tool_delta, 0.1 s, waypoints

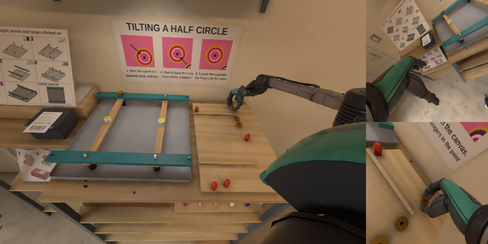R 285 465 641, 0 100 0, -43 0 90, 21, tips 16 29 124, 24 66 125, 7 65 125, -10 40 60, -21 40 55. L -466 273 41, 1 100 0, 19 0 -98, 96, tips 15 12 123, 21 -106 124, 4 -106 125, -13 -107 122, -28 -104 102. Base. Head -33 38. Camera 490, 3 67 74, 100 -5 0

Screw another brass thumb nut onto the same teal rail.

R512507422500500501485t500512497i499494499m499494498r500501497l499501497 L500500500 B500499500 E504500
